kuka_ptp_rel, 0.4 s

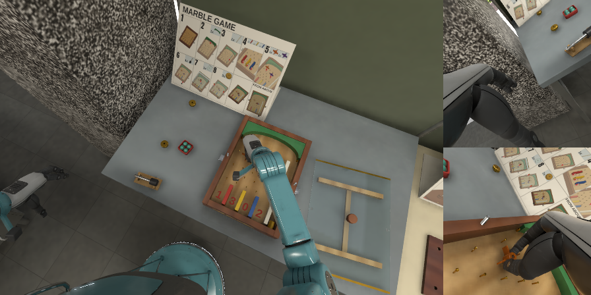R joints 7 34 -9 96 27 -54 10, 475 -349 44, 4 -1 -100, 100 5 4, 3, tips 15 33 124, 16 57 126, 6 45 63. L joints 5 56 -28 131 29 -64 33, 371 241 127, 0 0 -100, -95 32 0, 96, tips 15 12 123, 21 -106 124, 4 -106 125. Torso joints 395. Base. Camera 183 -222 808, 39 -5 -92, -9 -100 1

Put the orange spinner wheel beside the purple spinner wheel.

R: PTP_REL {A1 0.11, A2 -0.15, A3 -0.19, A4 -0.55, A5 0.09, A6 0.27, A7 -0.14}
R: GRIP(0.0)
R: SET_thumb({thumb_x 0.2, thumb_y -3.2, thumb_z 1.4})
R: SET_index({index_x -0.5, index_y 3.1, index_z 1.1})
